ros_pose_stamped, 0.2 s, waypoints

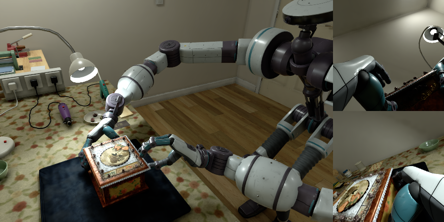R 941 -160 58, -3 86 -51, 100 1 -5, 119, tips 21 -21 146, 30 138 149, 6 135 151. L 843 -13 126, 89 -29 -35, -33 11 -94, 50, tips 21 -23 153, 30 -93 154, 6 -94 154. Camera 1104 535 651, -45 -75 -49, -86 50 2
right_pose: {position: {x: 0.9411, y: -0.1600, z: 0.0577}, orientation: {x: -0.621, y: -0.608, z: -0.333, w: 0.366}}
right_gripper: {position: 0.1190}
right_thumb: {thumb_x: 0.0211, thumb_y: -0.0214, thumb_z: 0.1463}
right_index: {index_x: 0.0300, index_y: 0.1378, index_z: 0.1493}
right_middle: {middle_x: 0.0058, middle_y: 0.1349, middle_z: 0.1514}
left_pose: {position: {x: 0.8431, y: -0.0134, z: 0.1257}, orientation: {x: -0.481, y: 0.664, z: -0.461, w: 0.338}}
left_gripper: {position: 0.0498}
left_thumb: {thumb_x: 0.0215, thumb_y: -0.0230, thumb_z: 0.1530}
left_index: {index_x: 0.0296, index_y: -0.0929, index_z: 0.1545}
left_middle: {middle_x: 0.0060, middle_y: -0.0936, middle_z: 0.1542}

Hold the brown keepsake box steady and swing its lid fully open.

right_pose: {position: {x: 0.9412, y: -0.1598, z: 0.0582}, orientation: {x: -0.621, y: -0.608, z: -0.332, w: 0.367}}
right_thumb: {thumb_x: 0.0212, thumb_y: -0.0166, thumb_z: 0.1475}
right_index: {index_x: 0.0291, index_y: 0.1289, index_z: 0.1523}
right_middle: {middle_x: 0.0057, middle_y: 0.1330, middle_z: 0.1520}
left_pose: {position: {x: 0.8503, y: -0.0106, z: 0.1256}, orientation: {x: -0.479, y: 0.669, z: -0.460, w: 0.334}}
left_gripper: {position: 0.0499}
left_thumb: {thumb_x: 0.0209, thumb_y: -0.0229, thumb_z: 0.1529}
left_index: {index_x: 0.0297, index_y: -0.0936, index_z: 0.1549}
left_middle: {middle_x: 0.0060, middle_y: -0.0930, middle_z: 0.1545}
